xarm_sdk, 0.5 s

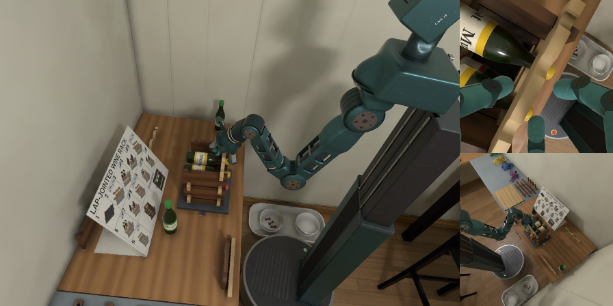R 457 -25 239, 8 -33 -94, -98 -21 -1, 44, tips 0 -35 152, 25 14 151, -24 14 151. Base. Camera 305 739 1026, 13 -70 -71, -96 -27 10
arm.set_servo_cartesian([457.2, -25.4, 238.7, -179.5, -19.6, -78.2])
arm.set_gripper_position(255)
arm.move_thumb(0.0, -34.8, 152.3)
arm.move_index(24.5, 14.2, 151.0)
arm.move_middle(-24.4, 14.1, 151.0)
base.move(0.0, 0.0, 0.0)

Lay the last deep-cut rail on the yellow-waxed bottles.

arm.set_servo_cartesian([521.0, -71.1, 287.7, -180.5, -20.8, -76.8])
arm.set_gripper_position(275)
arm.move_thumb(0.0, -31.8, 152.3)
arm.move_index(28.6, 16.1, 152.2)
arm.move_middle(-27.4, 16.0, 152.0)
base.move(0.1, 0.0, 0.0)
